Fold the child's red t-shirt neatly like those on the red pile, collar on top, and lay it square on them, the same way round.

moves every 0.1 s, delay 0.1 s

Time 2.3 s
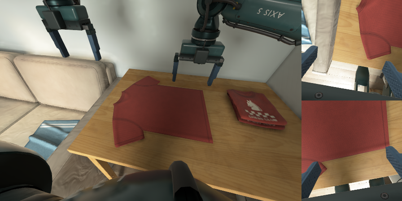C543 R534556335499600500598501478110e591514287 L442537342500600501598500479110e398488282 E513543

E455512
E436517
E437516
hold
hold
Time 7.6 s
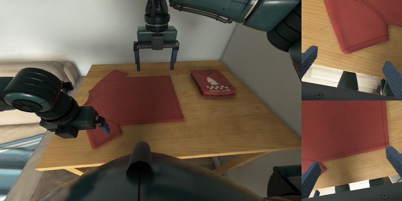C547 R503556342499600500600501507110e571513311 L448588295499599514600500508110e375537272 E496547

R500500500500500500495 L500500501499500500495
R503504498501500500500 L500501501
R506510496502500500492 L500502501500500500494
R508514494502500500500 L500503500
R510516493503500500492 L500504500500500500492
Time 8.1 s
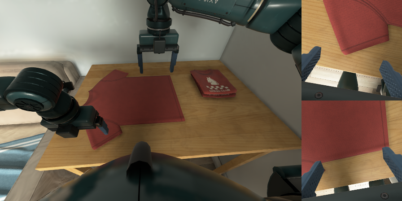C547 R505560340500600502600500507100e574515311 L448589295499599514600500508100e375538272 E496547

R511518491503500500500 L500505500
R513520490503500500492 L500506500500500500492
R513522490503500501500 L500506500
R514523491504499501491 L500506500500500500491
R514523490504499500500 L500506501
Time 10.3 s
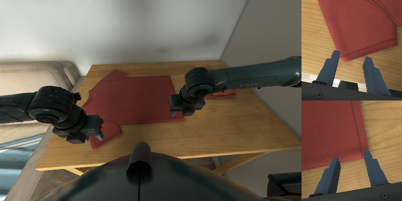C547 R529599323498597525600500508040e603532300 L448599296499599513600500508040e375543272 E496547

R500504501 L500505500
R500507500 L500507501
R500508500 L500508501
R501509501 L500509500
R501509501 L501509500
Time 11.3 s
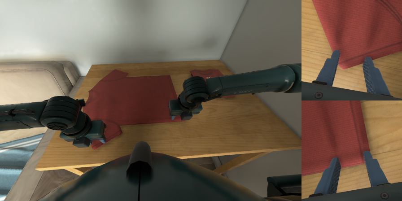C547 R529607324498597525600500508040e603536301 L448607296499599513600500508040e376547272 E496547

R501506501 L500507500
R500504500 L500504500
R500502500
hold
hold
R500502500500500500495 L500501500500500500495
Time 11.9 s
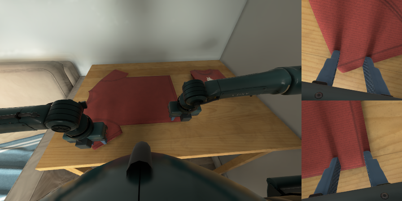C547 R529609324498597526600500508040e603537301 L448609296499599513600500508040e376548272 E496547

R500502500500500500490 L500502500500500500490
hold
R499502500
hold
hold
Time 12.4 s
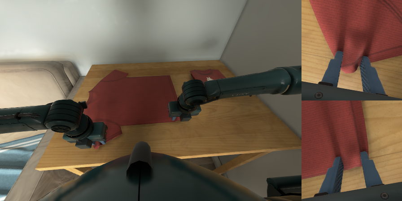C547 R529609324498597526600500508030e602537302 L448609297499599514600500508030e376548272 E496547

R500502500500500500497 L499502500500500500497
hold
hold
R500502499500500500496 L499502500500500501496
hold
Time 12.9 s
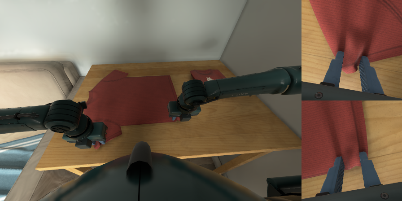C547 R529609324498596526600500508024e602537302 L448609297499599514600499508024e376548271 E496547

R499502500
R499502500499500500496 L499502500499500500496
hold
hold
hold
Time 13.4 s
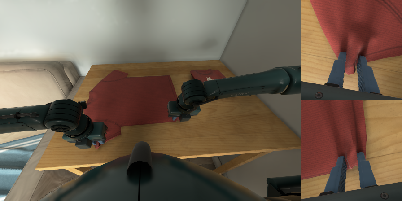C547 R528609324498597526600500508020e602537302 L448609297500599513600499508020e376548271 E496547

R500502499500500500496 L500502500500500501495
hold
hold
R499502500
R499502500499500500495 L499502500500500500496
hold
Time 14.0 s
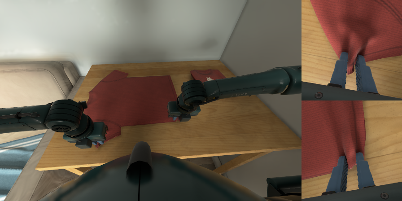C547 R528609324498596526600500508012e602537302 L448609297499599513600500508012e376548272 E496547

hold
hold
R500502499500500500497 L499502499500500501497
hold
hold
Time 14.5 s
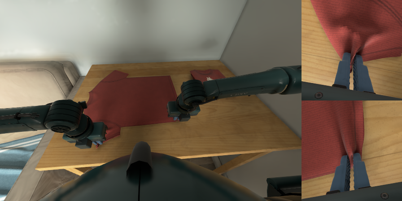C547 R528609324498596526600500508008e602537302 L448609297499599514600500508007e376548272 E496547

L499502500499500500500
R499502499499500500497 L500502500499500500497
hold
R499502500500500500503 L499502499500500500503
hold
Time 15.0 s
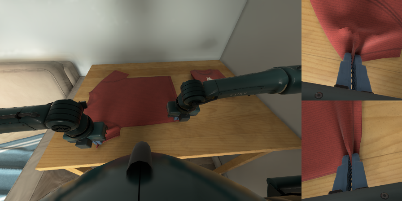C547 R528609324498597526600500508005e601537302 L448609297499599514600500508005e376548271 E496547

hold
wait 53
R499500500498500500500 L500496500
R499497500497500500500 L500490501498500501500
R500494501497500500500 L499486503498500500495
R500493502496500500500 L499484505e500489501
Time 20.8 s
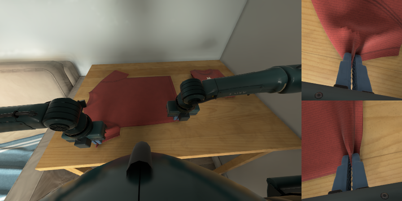C547 R527608324498597523600500508005e601536302 L448607297499599512600500508004e376547272 E496547

R500492503496500500500 L499483507499500500500e501488503
R500492503496500499500 L500483510498500500500
R500492504496500499500 L499483512498500500500
R499492506495500500500 L499483514498500500500
R500492506495500500500 L499483515498500500500
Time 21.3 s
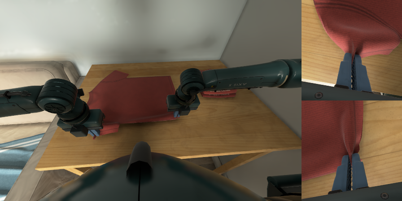C547 R527604326499599516600500508005e600534303 L448597302499600509600500508003e377542274 E496547

R500491506495500499500 L499483517498500500500
R500491507494500499500 L499484517498500500500
R499492508494500500500 L499483518498500500500
R500492508494500500500e494493503 L498483518498500500500
R499491509494500499500 L498482519498500500500
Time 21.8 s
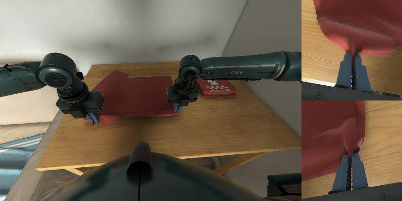C547 R527599329499600505600500508005e598532304 L447588311500600505600500508003e379538277 E496547

R499491509494500499500 L498482520498500500500
R499492510494500500500 L499482521498500500500
R500493511494500500500 L499482524498500500500
R500493512494500499500 L498484526497500500500
R499495512494500499500 L498488528497500500500e511493512
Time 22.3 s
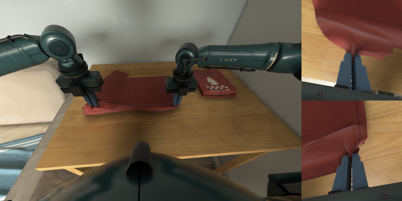C547 R527594335500600494600500508005e594530307 L446578322500600501600500508003e384534283 E496547

R499496513494500499500 L498492530498500500500e513493513
R499498513494500499500 L498497531498500500500e514495513
R499500513494500500500 L498502531498500500500
R499502513493500500500 L498507529498500500500
R499503513494500499500 L498512527498500500500
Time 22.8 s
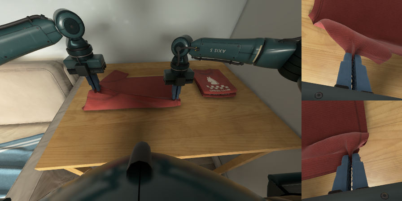C547 R526592342501598482600500508005e587531310 L445575339500600495600500508003e392532291 E496547

R499505511494500499500 L498515524498500500500
R500506510494500499500 L498516522498500500500
R500507509494500500500 L498516520
R500507509494500499500 L499516519499500500500
R499506508494500499500 L499515518498500500500
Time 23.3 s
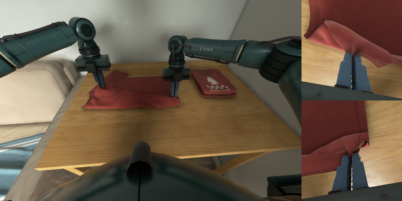C547 R526595348502595470600500508005e579535313 L444583351501600491600500508003e400536296 E496547

R499506508495500499500 L499516517498500500500
R500507508495500500500 L499515517498500500500
R500507507495500500500 L499515517498500500500
R500507505495500499500 L499515516
R499507505496500499500 L499515514499500499500
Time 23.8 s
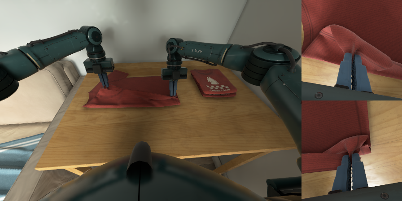C547 R525599352503592460600500508005e570539316 L443592360501599486600500508003e409540301 E496547

R500507505496500500500 L499515512498500499500
R500508504496500500500 L499516511
R500507502496500499500 L500516508499500501500
R500507501496500499500 L500516506499500500500
R500507501497500500500 L500515503499500500500
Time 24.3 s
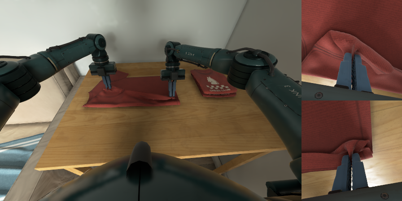C547 R525602354504588453600500508005e563543317 L443600366501599483600500508003e417544305 E496547

R500506501497500500500 L499512502499500500500
L500507501
R500501500
hold
hold
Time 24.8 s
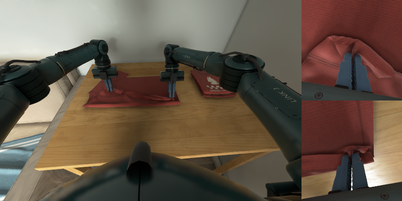C547 R525604354504587450600500508005e560544317 L443604366502598482600500508003e418546305 E496547

hold
R500496496 L500490491498500500500e492493498
R501492493499500500500 L501479482496500500500e484487495
R501489491 L501475478495500500500
R501490491498500500500 L501477478495500499500
R501490491 L502478479495500499500
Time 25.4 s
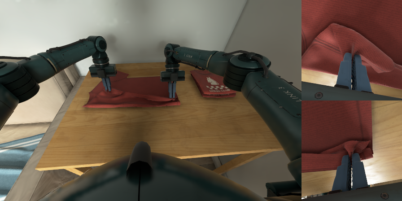C547 R525602351504586449600500508005e564542316 L443597359502597477600500508003e411541303 E496547

R501491491499500500500 L502479479495500500500
R501493491499500500500 L502481480494500500500
R501494491498500500500 L501482480495500499500
R500494491 L501483480496500499500
R501494490498500499500 L501484479496500500500
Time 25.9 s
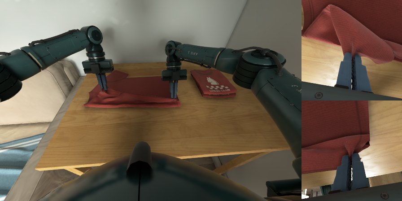C547 R526598346504585447600500508005e570540316 L444586348503595469600500508003e405538300 E496547

R501495490 L502484479496500500500
R501496489498500500500 L502484478496500500500e490473493
R501496489 L501485478496500500500e490466491
R501496489499500500500 L501486479496500499500e491478492
R500497491498500500500 L501489481496500499500e492490493
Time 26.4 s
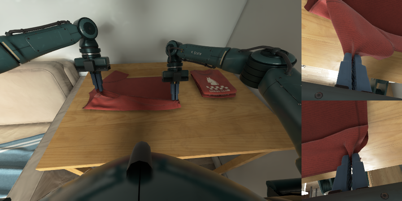C547 R526595340504583445600500508004e574539315 L445578337503593463600500508003e399529296 E496547

R500497493 L501490484497500500500e495489495
R501498494498500500500 L501493489497500500500e498491497
R500498496 L501495493496500500500e501492499
R500500498499500500500 L500499497
R500501500499500500500 L500501500498500500500
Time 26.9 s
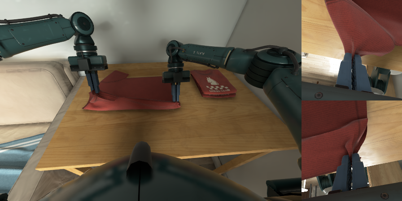C547 R527594337505582443600500508004e576540314 L446574330503590457600500508003e398525294 E496547

R500501501498500500500 L500504503498500500500
R500502502 L500507504498500500500
R500503503 L499509505498500500500
R500504503499500499500 L499510507498500499500
R500504504 L499513509498500500500
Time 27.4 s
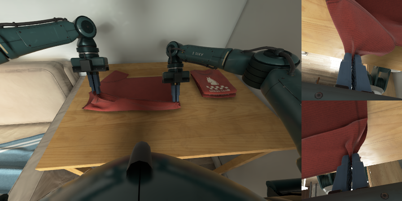C547 R527595338504581441600500508004e574541315 L446577332504589454600500508003e401527296 E496547

R500505505499500500500 L499516511498500500500
R500506506499500500500 L500518513
R499507507499500500500 L499520516499500500500
R499507509499500500500 L499522519498500500500
R499507509499500500500 L499523520
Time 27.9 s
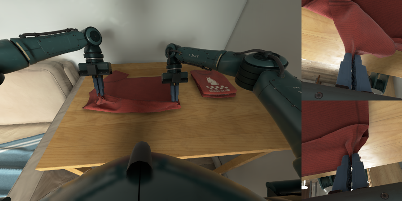C547 R526598341505579439600500508004e569543316 L445587339504587451600500508003e408533301 E496547

R499504506 L499515513
R500501502
hold
hold
L500500501
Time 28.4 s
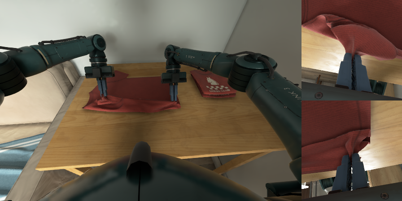C547 R526600343505579439600500508004e566544316 L445592343504587450600500508003e412536303 E496547

hold
hold
R499499498501500500500 L500495493501500500500
R499498495502500500500 L499490485503500500500e480489491
R498497494503500500500 L499488482505500500500e476487488
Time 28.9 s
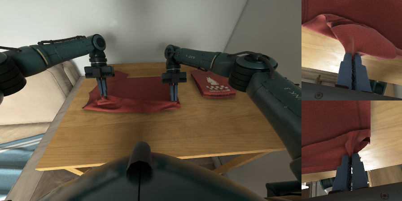C547 R526600343505579439600500508004e568543316 L445591342504587451600500508003e408534301 E496547

R498497495503500500500 L499490482505500500500e478490488
R499497495503500500500 L499492483504500500500e480492487
R499498495503500501500 L499493483504500500500
R499499495503500501500 L499495482504500500500
R499499494502500500500 L500498482504500500500
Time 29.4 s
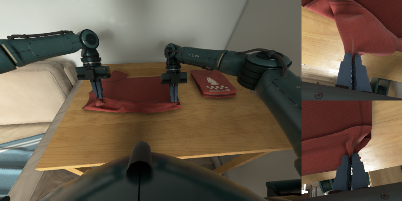C547 R525598340504583444600500508004e573541315 L444586332503591459600500508003e397529294 E496547

R499499494502500500500 L500501481505500500500
R499500494503500501500 L500503479505500501500
R498500493503500501500e509493498 L499506477505500501500
R499500492503500500500e508494498 L499509476505500500500e483499484
R499500493503500500500 L499510477506500500500
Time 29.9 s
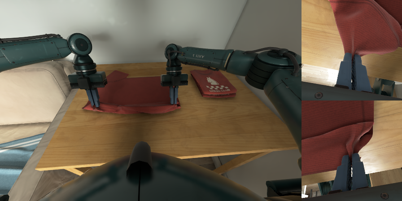C547 R525598336504586449600500508004e578539314 L444587321502595468600500508003e387528286 E496547

R499500494503500500500 L500509479506500500500
R500500495502500500500 L500508484505500501500
R500500497502500500500 L500505490505500500500
R500500499 L500502495503500500500
hold
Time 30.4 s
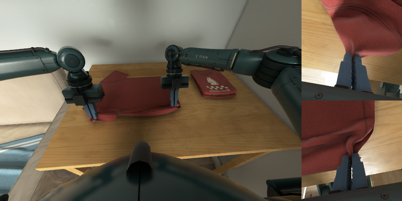C547 R524598334504588453600500508004e580539313 L444592312502598479600499508003e382529280 E496547

hold
hold
R500500501499500500500 L500499502498500500500
R500500501498500500500 L500498505496500500500
R500500503497500500500 L499496510494500500500
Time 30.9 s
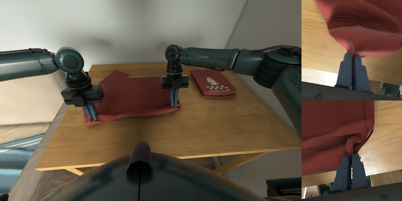C547 R524598334504588452600500508004e580539313 L444591313502597477600500508003e383529282 E496547

R500499504497500500500 L499494513494500499500
R499499504497500500500 L499493516495500499500
R499499505496500500500 L499493518495500500500
R500499506496500499500 L498493520495500500500
R500499506497500499500 L498493519495500500500
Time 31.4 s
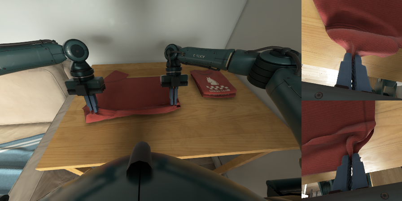C547 R524597336504584446600500508004e575540315 L443588321503594466600500508003e389529288 E496547

R500499505497500500500 L499495518495500500500
R499500505497500500500 L499497517494500500500
R499500505 L499500516496500500500
R500501505499500500500 L499501515497500500500e512498508
R500501505499500500500 L499502514498500500500
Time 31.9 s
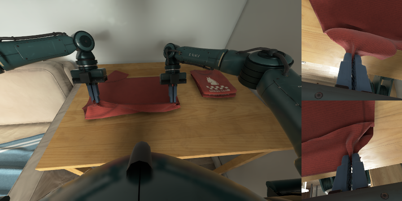C547 R524597339504582443600500508004e571541315 L443586330503591458600500508003e397530294 E496547

R500502504 L499503514498500500500
R500502504499499499500 L499505514498500500500
R500502504 L499505514498500500500
R500502505499500500500 L500506513498501500500
R501503505498500500500 L500507513498500500500
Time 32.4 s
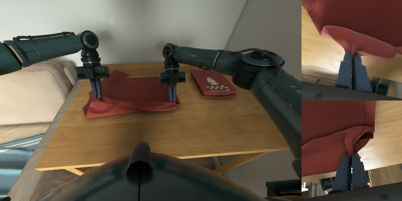C547 R524598341505581441600500508004e568542316 L442588338504589454600500508003e404532299 E496547

R501504504 L499509513498500500500
R500504504499500500500 L499510513498500500500
R500503505 L500510513498500500500
R500503504499500500500 L500510512
R501502502 L500507507499500500500
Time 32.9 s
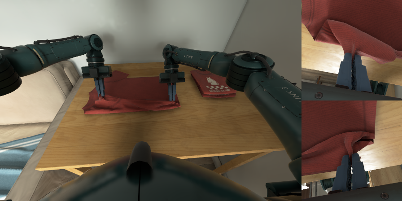C547 R524600344505579439600500508004e563544316 L442593345504587450600500508003e413536303 E496547

hold
hold
hold
hold
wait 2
R500501501 L500503503501500500500
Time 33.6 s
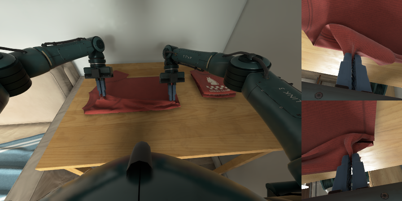C547 R524600344505579439600500508004e563544317 L442594346504586450600500508003e414537304 E496547

R501502503 L500505505502500500500
R501503503 L500507507503500500500
R501503503 L500507508503500500500
R502503504 L501507509503500500500
R502503505 L501508510504500500500
